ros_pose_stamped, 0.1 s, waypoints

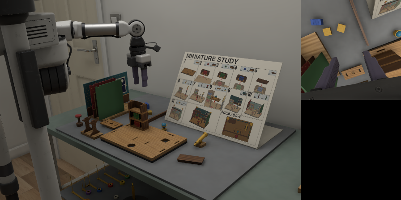R 700 120 170, -1 -1 -100, -15 -99 1, 50. Base. Camera -173 -848 543, 65 68 -33, 71 -70 -7
pose: {position: {x: 0.6996, y: 0.1203, z: 0.1704}, orientation: {x: 0.997, y: -0.075, z: -0.003, w: 0.005}}
gripper: {position: 0.0498}
base: {forward: 0.0000, left: 0.0000, turn_left: 0.000}

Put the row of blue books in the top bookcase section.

pose: {position: {x: 0.7588, y: 0.1690, z: 0.1467}, orientation: {x: 0.990, y: -0.138, z: 0.000, w: 0.002}}
base: {forward: 0.0002, left: 0.0004, turn_left: -0.001}
